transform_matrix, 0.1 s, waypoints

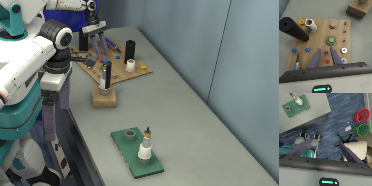R 300 -279 1152, 0 0 -100, 0 -100 0, 128. L 253 696 813, 38 -26 -89, -56 -83 1, 40. Base. Camera 557 -1138 1864, -4 83 -56, 99 12 10
right matrix: 1.000 0.000 0.001 0.300 0.000 -1.000 0.002 -0.279 0.001 -0.002 -1.000 1.152; gripper: 0.128
left matrix: 0.740 -0.556 0.378 0.253 -0.492 -0.831 -0.259 0.696 0.458 0.005 -0.889 0.813; gripper: 0.040
base: 0.000 0.000 0.000

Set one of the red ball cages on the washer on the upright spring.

right matrix: 1.000 0.000 0.000 0.301 0.000 -1.000 0.001 -0.278 0.000 -0.001 -1.000 1.151
left matrix: 0.746 -0.547 0.379 0.252 -0.487 -0.837 -0.249 0.697 0.453 0.002 -0.891 0.802
